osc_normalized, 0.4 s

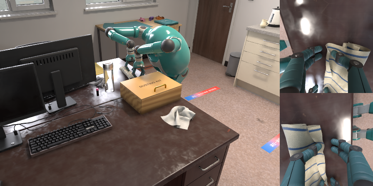R 374 -13 17, 0 0 -100, -99 14 0, 23, tips 0 -21 145, 12 20 147, -12 20 147. L 401 149 17, 0 0 -100, 100 -9 0, 23, tips 0 21 145, 12 -19 146, -12 -19 146. Base. Camera 1302 1485 810, -49 -71 -51, -83 56 1

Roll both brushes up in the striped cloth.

[-0.113, 0.011, -0.003, 0.000, 0.000, 0.000, 0.63, 0.000, 0.000, 0.000, 0.000, 0.000, 0.000, 0.000, 0.000, 0.000, -0.108, 0.017, -0.001, 0.000, 0.000, 0.000, 0.65, 0.000, 0.000, 0.000, 0.000, 0.000, 0.000, 0.000, 0.000, 0.000, 0.000, 0.000, 0.000]
